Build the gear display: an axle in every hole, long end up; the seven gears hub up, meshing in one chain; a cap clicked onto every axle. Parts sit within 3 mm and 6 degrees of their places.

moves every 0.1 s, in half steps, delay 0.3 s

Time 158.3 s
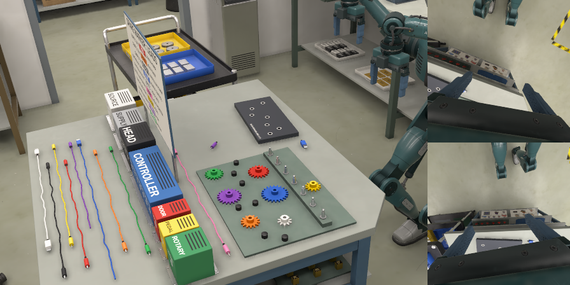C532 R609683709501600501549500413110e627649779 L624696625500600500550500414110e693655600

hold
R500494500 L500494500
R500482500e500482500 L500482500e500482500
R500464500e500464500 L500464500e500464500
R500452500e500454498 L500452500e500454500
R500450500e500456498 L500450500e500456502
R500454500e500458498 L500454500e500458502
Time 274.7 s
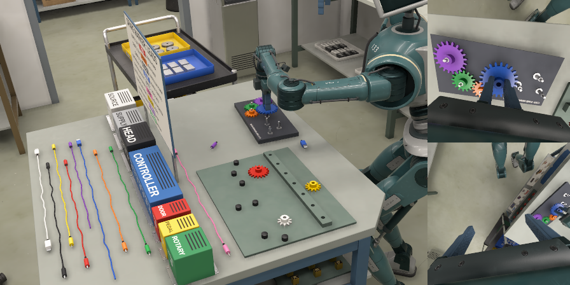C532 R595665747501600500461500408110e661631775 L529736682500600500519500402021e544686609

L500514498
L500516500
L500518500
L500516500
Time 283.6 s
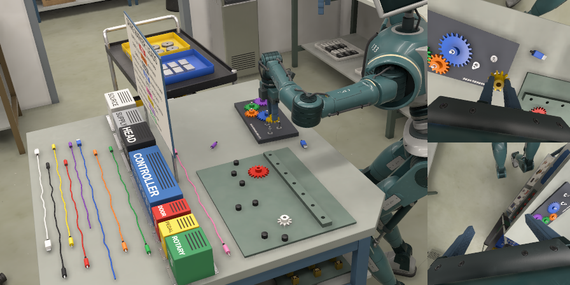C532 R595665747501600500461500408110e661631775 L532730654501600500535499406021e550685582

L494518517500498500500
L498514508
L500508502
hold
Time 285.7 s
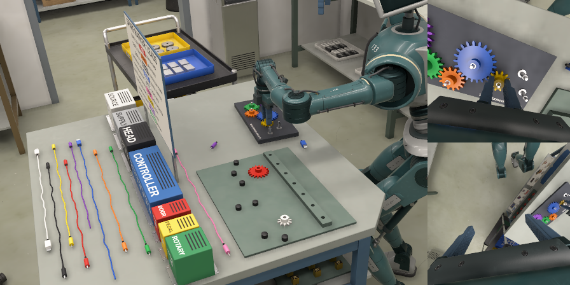C532 R595665747501600500461500408110e661632775 L528743667500600500537500407021e546689595

L500500500500500500510
L500500500500500500508
hold
hold
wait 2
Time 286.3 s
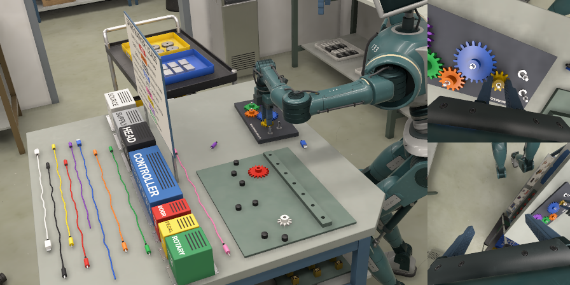C532 R595665747501600500461500408110e661632775 L528743667500600500537500407029e546690595

L500482500500500500507
L499462496
L497450479
L492450457
L486464431e521480441
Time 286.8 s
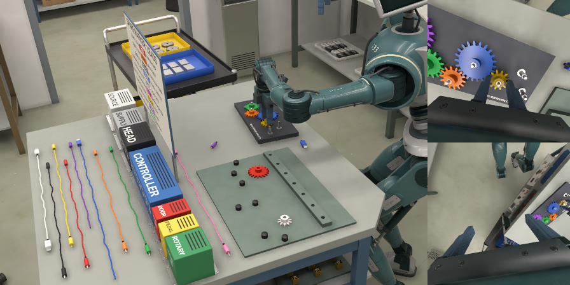C532 R595665747501600500461500408110e661632775 L528740667500600500537500407036e546689595

L483480411500502500500
L481490401
L480496396500502500500
L481500394500502500500
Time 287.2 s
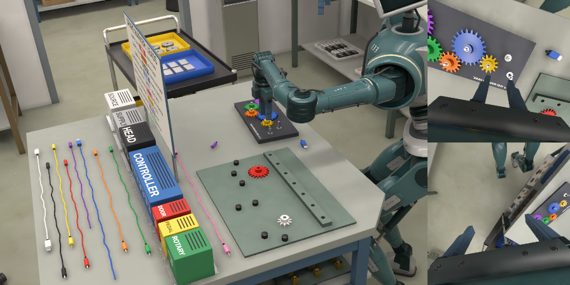C532 R595666748501600500461500408110e661632775 L526731656500600500537500407036e548685587

L481502394500502500500
L481502394
L478500396498502500500
L478502396
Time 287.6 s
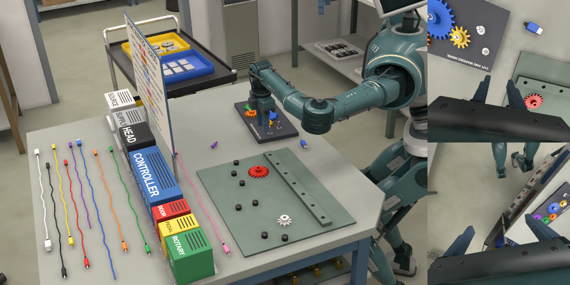C532 R595665747501600500461500408110e661632775 L522730633500600501535501406036e557685570

L480506396500502500500
L484514407
L485522426500502502500
L490530450498502501500
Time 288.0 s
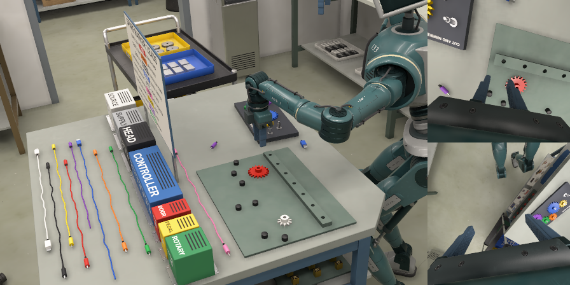C532 R595665747501600500461500408110e661632775 L518731610500600500534500406036e567686558

L495532470
L497524487
L499516496500502500500
L500508500
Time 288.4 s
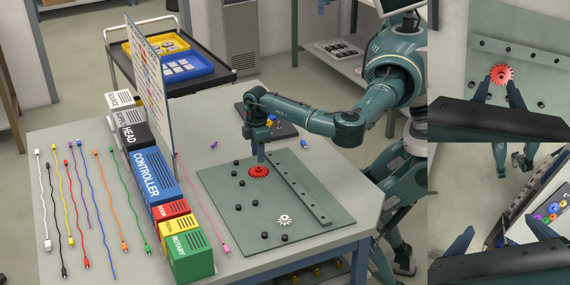C532 R595665747501600500461500408110e661632775 L515736596500600500532500405036e575687552

L500502500500500500500
hold
hold
hold
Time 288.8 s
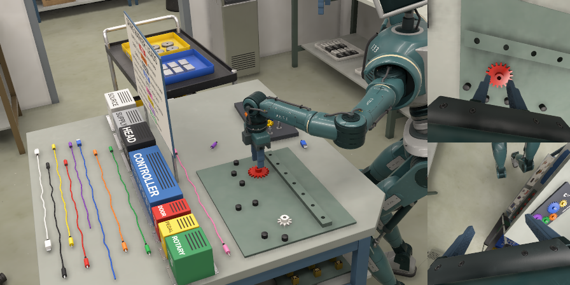C532 R595665747501600500461500408110e661632775 L515739595500600500531500405036e576687551

L500512500
L500524498
L500530498
L500528500
L500522500e498496500
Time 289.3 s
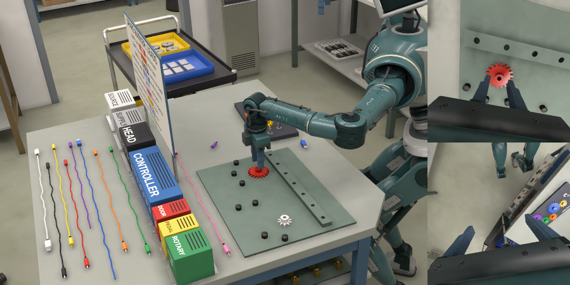C532 R595665747501600500461500408110e661632775 L515741595500600500532500405036e576687551

L500514500
hold
hold
L500502500500500500464
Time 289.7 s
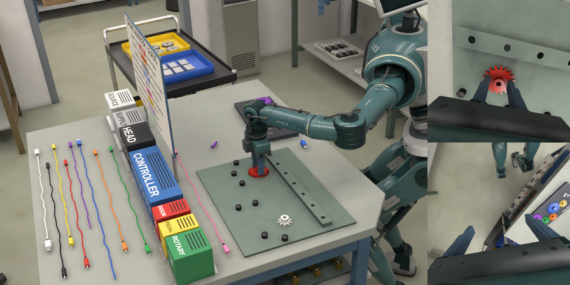C532 R595665747501600500461500408110e661632775 L515746594500600500532500405036e576688551

hold
hold
hold
hold
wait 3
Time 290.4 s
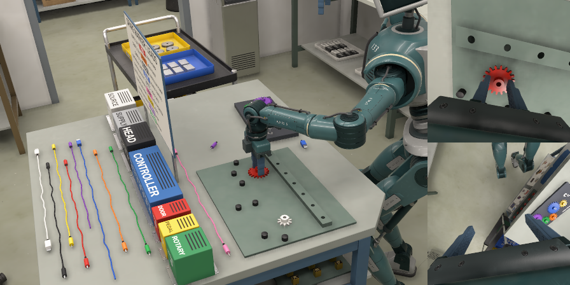C532 R595665747501600500461500408110e661631775 L515746594500600500532500405033e576687551

hold
hold
L500484502
L501464502
L503446511
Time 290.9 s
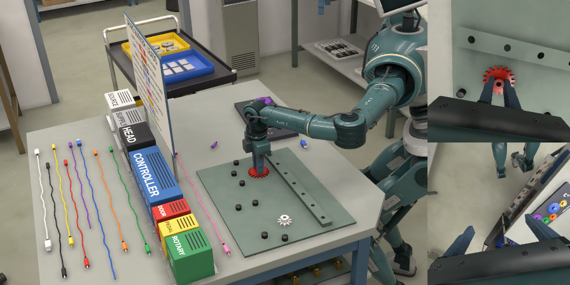C532 R595665747501600500461500408110e661631775 L515746594500600500532500405021e576687551

L509440523500502500500
L517444547
L526456570500502498500
L532474586500504498500
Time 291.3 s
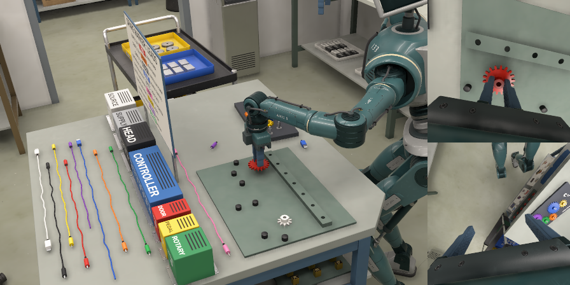C532 R595665747501600500461500408110e661631775 L515738596499600500531500405021e575686551

Re500500498 L535490593e463494532
L536498595500502500500e459492539
L536498597500504500500
L536500595
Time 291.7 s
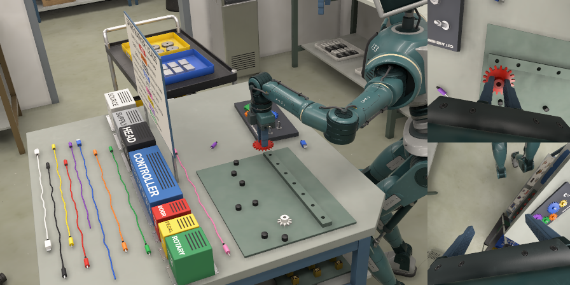C532 R595665747501600500461500408110e661631775 L521730612500600500529500404021e570685555

L534502595
L534502597500504500500
L534502595
L533504584502504499500e464496563
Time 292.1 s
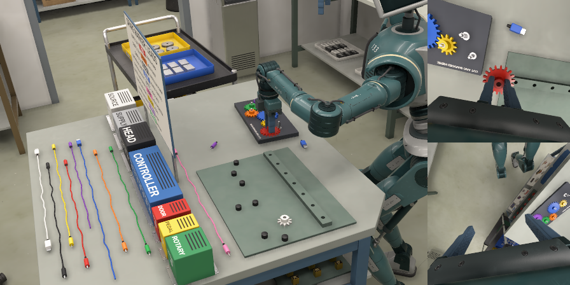C532 R595665747501600500461500408110e661631775 L529730633500600500527500404021e561685565

L528508571e473498553
L520516552502502500500e479504542
L512522536500502500500e485508529
L506518518500504500500e492506515
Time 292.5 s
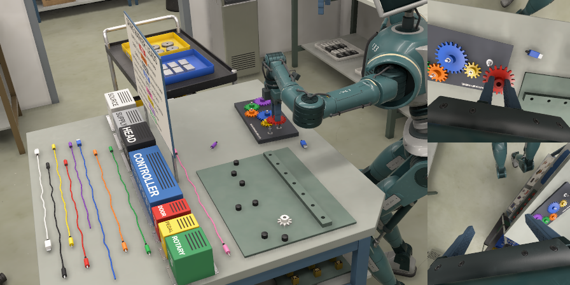C532 R595665747501600500461500408110e661631775 L536730652500600500525500403021e552685579

L502510507e499502504
L501506502
L500502500
hold
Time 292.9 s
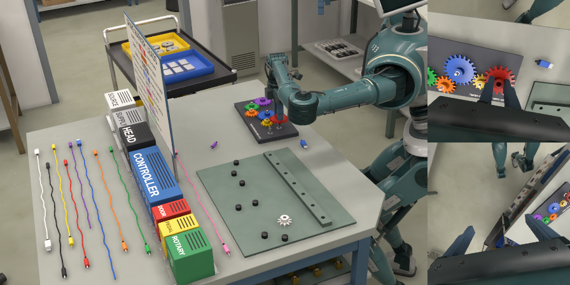C532 R595666747501600500461500408110e661631775 L538734659500600500523500403021e549686586

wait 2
L500506500
L500512500
L500516500500502500500
L500514500
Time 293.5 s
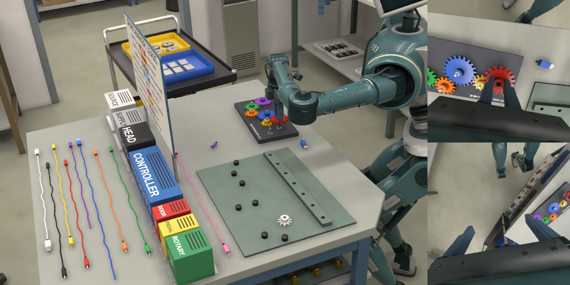C532 R595665747501600500461500408110e661631775 L538735659500600500523500403021e549686586

L500514500
L500514500
L500516500
L500518500
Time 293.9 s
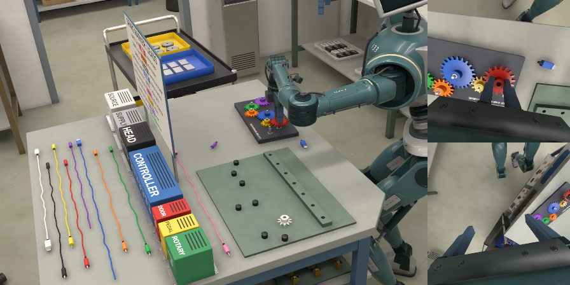C532 R595665747501600500461500408110e661631775 L538737659500600500522500402021e549687585

L500516500
L500512500
L500508500
hold
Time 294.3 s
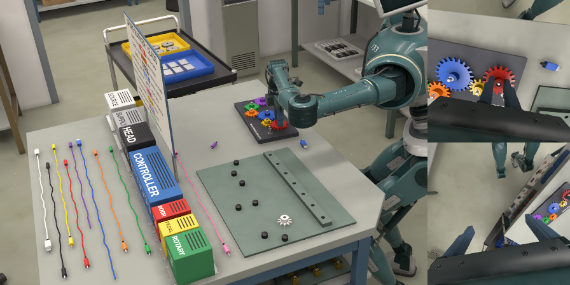C532 R595665747501600500461500408110e661631775 L538741659500600500522500402021e549689585

hold
L500500500500500500510
L500500500500500500508
hold
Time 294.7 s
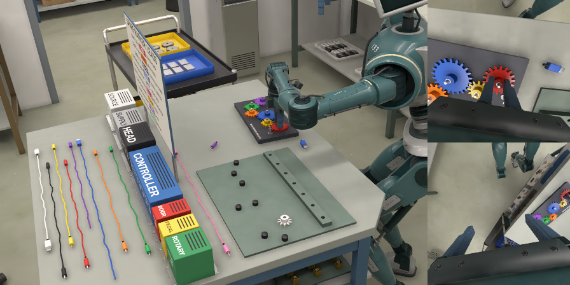C532 R595665747501600500461500408110e661631775 L538743659500600500522500402021e549689585

hold
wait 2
L500482500500500500507
L499464496
L499452479
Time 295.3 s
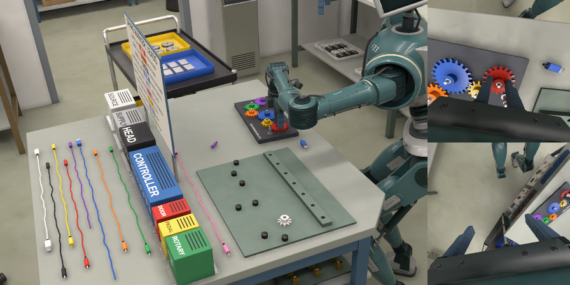C532 R595665747501600500461500408110e661631775 L538743659500600500522500402029e549689585

L498452458500498500500
L496462433
L492478414
L491490401500498500500
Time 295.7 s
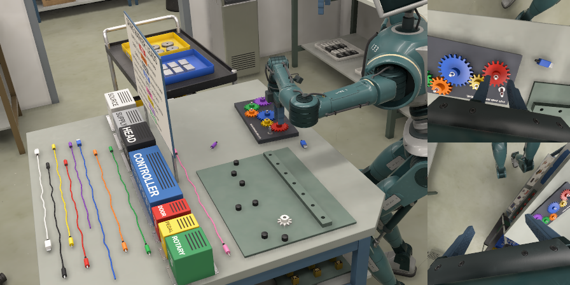C532 R595666748501600500461500408110e661631775 L538735656500600500522500402036e550687584

L492498397
L492500397
L492500397499498498500
L493500395
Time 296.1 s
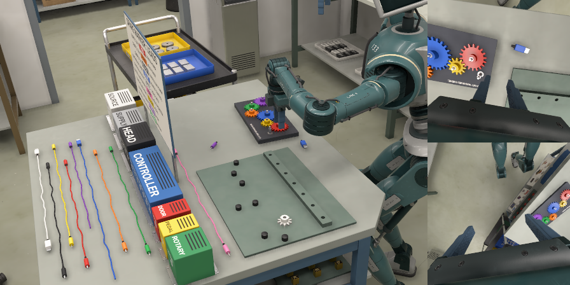C532 R595665747501600500461500408110e661631775 L537730637499600501524501403036e558685569

L493502395500498500500
L492502397
L490500397498496500500
L490500397
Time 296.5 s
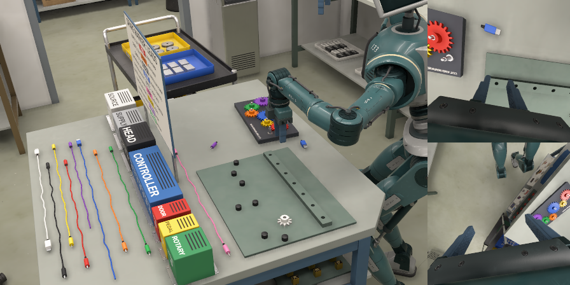C532 R595665747501600500461500408110e661631775 L535731614500600500525500403036e573685553

L493500395
L493500395500498502500e558500475
L491500395e550504479
L490500397500498500500e541504485
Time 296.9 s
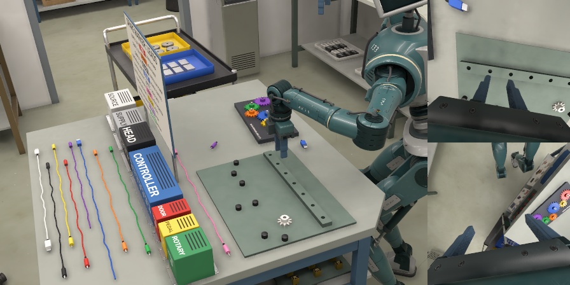C532 R595665747501600500461500408110e661631775 L533731592500600500526500404036e588685544

L492500397498498500500e534502488
L493500395498498500500
L491500395
L491502395498498501500
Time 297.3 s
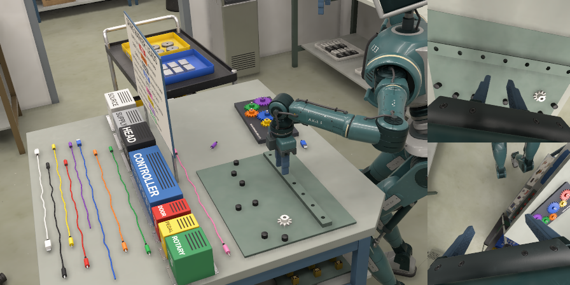C532 R595665747501600500461500408110e661632775 L532731569500600501528501404036e599685540

L492506399498496501500
L493514410
L493522426
L493530451500498500500
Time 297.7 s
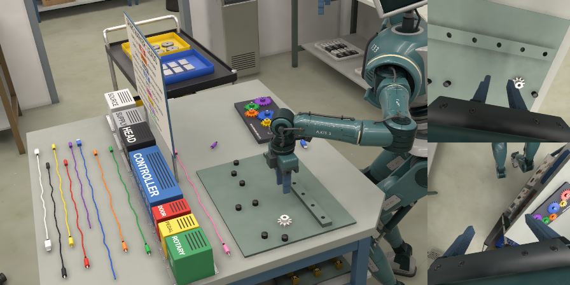C532 R595665747501600500461500408110e661632775 L530731546500600500529500404036e604685538

L496532472
L499524487498498501500
L499516496
hold
